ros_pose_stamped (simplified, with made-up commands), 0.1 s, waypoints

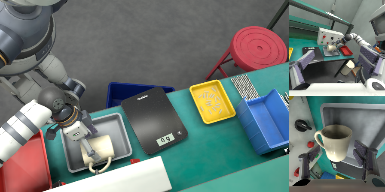R 408 -210 818, 47 -3 -88, -66 65 -37, 96. L 302 179 1081, 29 -94 -20, -87 -34 36, 120. Camera 608 -410 1696, -14 44 -89, 89 45 8
right_pose: {position: {x: 0.4082, y: -0.2102, z: 0.8180}, orientation: {x: -0.401, y: 0.883, z: -0.113, w: 0.217}}
right_gripper: {position: 0.0960}
left_pose: {position: {x: 0.3017, y: 0.1791, z: 1.0813}, orientation: {x: 0.698, y: -0.336, z: 0.430, w: 0.463}}
left_gripper: {position: 0.1200}

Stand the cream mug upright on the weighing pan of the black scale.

right_pose: {position: {x: 0.4193, y: -0.2111, z: 0.7989}, orientation: {x: -0.403, y: 0.881, z: -0.112, w: 0.223}}
left_pose: {position: {x: 0.3016, y: 0.1791, z: 1.0812}, orientation: {x: 0.698, y: -0.336, z: 0.430, w: 0.464}}
